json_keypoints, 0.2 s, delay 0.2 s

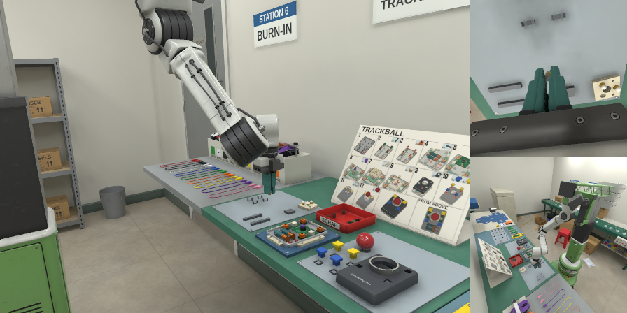R 649 10 66, 0 0 -100, 100 1 0, 9. Base. Camera 15 -918 440, 47 86 -22, 87 -49 -5
{"arm": {"points": [649.1, 10.0, 186.2, 635.0, 9.6, 66.2, 663.6, 10.0, 66.2]}, "base": [0.0, 0.0, 0.000]}

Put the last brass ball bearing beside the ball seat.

{"arm": {"points": [720.1, -55.1, 192.8, 710.4, -55.4, 72.8, 730.4, -55.1, 72.8]}, "base": [0.1, 0.0, 0.000]}
